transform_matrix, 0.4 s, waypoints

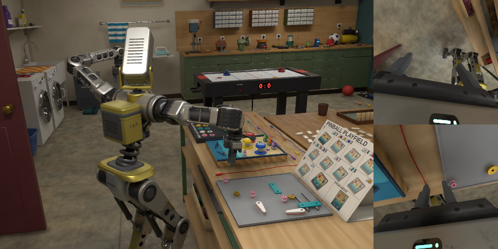R 259 -381 87, -9 8 -99, -65 -76 0, 32. L 294 448 359, 0 0 -100, 0 -100 0, 110. Base. Camera -912 -1145 748, 71 63 -32, 65 -76 -3
right matrix: 0.751 -0.654 -0.089 0.259 -0.649 -0.757 0.078 -0.381 -0.119 -0.001 -0.993 0.087; gripper: 0.032
left matrix: 1.000 0.000 0.000 0.294 0.000 -1.000 0.000 0.448 0.000 0.000 -1.000 0.359; gripper: 0.110
base: 0.000 0.000 0.000

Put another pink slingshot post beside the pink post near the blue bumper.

right matrix: 0.745 -0.654 -0.128 0.197 -0.645 -0.756 0.107 -0.394 -0.167 0.002 -0.986 0.068; gripper: 0.035
left matrix: 1.000 0.000 0.000 0.294 0.000 -1.000 0.001 0.448 0.000 -0.001 -1.000 0.359
